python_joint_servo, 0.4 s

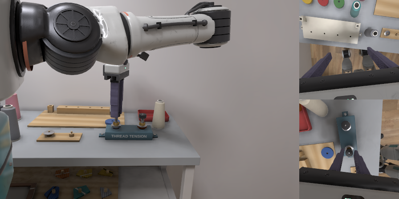R joints -28 101 29 118 -82 86 -27, 359 -399 88, 0 0 -100, -86 50 0, 35. L joints 112 24 -86 106 -67 97 -96, 369 53 208, 0 0 -100, 0 -100 0, 128. Torso joints 291. Base. Camera -343 -218 316, 89 -38 -24, -38 -92 6
right.servo_j([-0.490, 1.754, 0.502, 2.059, -1.424, 1.499, -0.472])
right.gripper.move(0.035)
left.servo_j([1.950, 0.412, -1.499, 1.847, -1.172, 1.685, -1.671])
left.gripper.move(0.128)
torso.move(0.291)
base.move(0.000, 0.000, 0.000)

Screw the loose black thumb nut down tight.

right.servo_j([-0.533, 1.745, 0.551, 2.058, -1.432, 1.511, -1.427])
